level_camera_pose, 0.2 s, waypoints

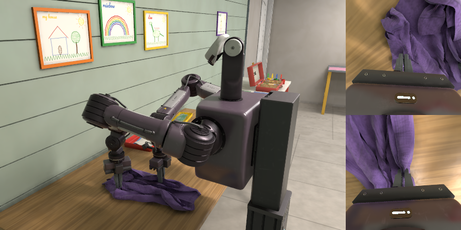R -51 672 1131, 2 100 5, 52 -5 86, 6. L -235 665 1072, 0 100 0, 92 0 38, 3. Base. Camera 1486, 0 31 95, 100 0 0
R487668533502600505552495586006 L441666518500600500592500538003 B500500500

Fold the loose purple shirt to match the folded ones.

R487667532504600506551493585003 L441665518500600500591500541000
